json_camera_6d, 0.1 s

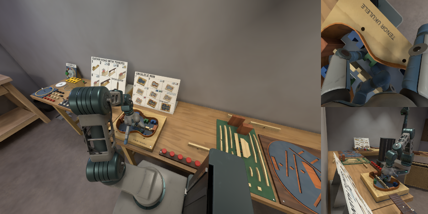R -171 169 784, 18 81 56, -91 -8 41, 25, tips 0 -46 157, 128 0 134, 0 -2 147, 24 0 99. Base. Head -69 43. Camera 694, 0 -73 -68
{"arm": {"position": [-0.171, 0.169, 0.784], "rotation": [-0.374, 0.580, -0.723, -0.909, -0.077, 0.409], "gripper": 0.025, "thumb": [0.000, -0.046, 0.157], "index": [0.128, 0.000, 0.134], "middle": [0.000, -0.002, 0.147], "ring": [0.024, 0.000, 0.099]}, "base": [0.000, 0.000, 0.000], "head": [-1.210, 0.752]}

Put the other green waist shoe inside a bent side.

{"arm": {"position": [-0.171, 0.170, 0.784], "rotation": [-0.375, 0.579, -0.724, -0.909, -0.078, 0.409], "gripper": 0.010, "thumb": [0.000, -0.034, 0.154], "index": [0.127, 0.000, 0.134], "middle": [0.000, -0.014, 0.138], "ring": [0.023, 0.000, 0.099]}, "base": [0.000, 0.000, 0.000], "head": [-1.209, 0.752]}
